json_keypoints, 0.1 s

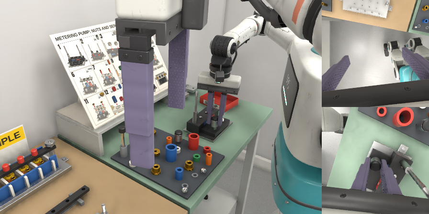R 314 -233 59, 0 0 -100, 100 -5 0, 25. L 330 320 366, 0 0 -100, 0 -100 0, 128. Base. Camera 240 609 549, 27 -84 -47, -95 -31 0
{"right": {"points": [313.9, -233.2, 179.4, 291.9, -231.7, 59.4, 336.6, -234.1, 59.5]}, "left": {"points": [329.8, 320.1, 485.8, 329.7, 245.8, 366.0, 329.9, 393.8, 365.6]}, "base": [0.0, 0.0, 0.000]}

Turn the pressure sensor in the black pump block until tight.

{"right": {"points": [314.9, -233.1, 179.5, 305.7, -227.8, 59.5, 323.0, -237.9, 59.4]}, "left": {"points": [329.9, 319.8, 485.8, 329.8, 245.6, 365.9, 329.9, 393.6, 365.6]}, "base": [0.0, 0.1, 0.000]}
